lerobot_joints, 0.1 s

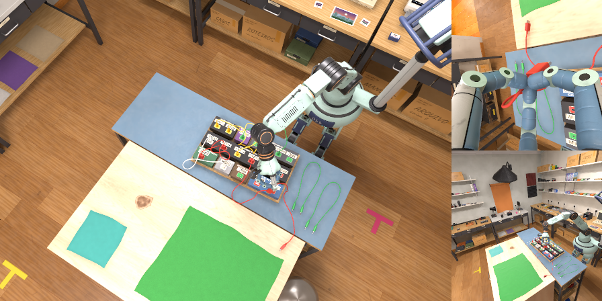R joints 18 27 72 47 64 98, 635 -41 259, 40 52 -75, -55 -52 -65, 1, tips 0 -7 133, 9 5 130, -5 7 134. Torso joints 255. Base. Camera 1089 -24 1626, -34 -18 -92, -51 86 2
{"j1.pos": 18.0, "j2.pos": 27.4, "j3.pos": 72.4, "j4.pos": 46.6, "j5.pos": 64.0, "j6.pos": 98.1, "grip.pos": 1, "thumb_x.pos": 0.0, "thumb_y.pos": -6.7, "thumb_z.pos": 133.2, "index_x.pos": 9.0, "index_y.pos": 5.1, "index_z.pos": 129.8, "middle_x.pos": -5.1, "middle_y.pos": 7.2, "middle_z.pos": 134.4, "t1.pos": 255.4, "forward.pos": 0.0, "left.pos": 0.0, "turn_left.pos": 0.0}

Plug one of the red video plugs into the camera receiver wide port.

{"j1.pos": 21.1, "j2.pos": 32.5, "j3.pos": 68.8, "j4.pos": 45.7, "j5.pos": 71.5, "j6.pos": 102.1, "grip.pos": 0, "thumb_x.pos": 0.0, "thumb_y.pos": -2.4, "thumb_z.pos": 129.8, "index_x.pos": 8.1, "index_y.pos": 5.3, "index_z.pos": 129.4, "middle_x.pos": 0.8, "middle_y.pos": -0.6, "middle_z.pos": 128.9, "t1.pos": 255.3, "forward.pos": 0.0, "left.pos": -0.1, "turn_left.pos": 0.0}
